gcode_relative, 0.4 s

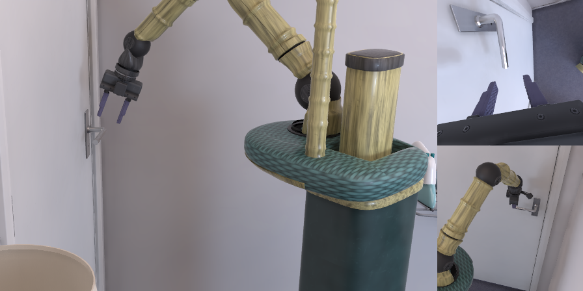R 598 258 1100, 24 26 -93, -60 -72 -36, 48. Camera -892 1278 1596, 68 -67 -31, -69 -72 3

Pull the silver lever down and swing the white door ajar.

G91 G1 X29.8 Y-8.0 Z-18.8 A2.5 B-1.3 C-4.2 S47.6
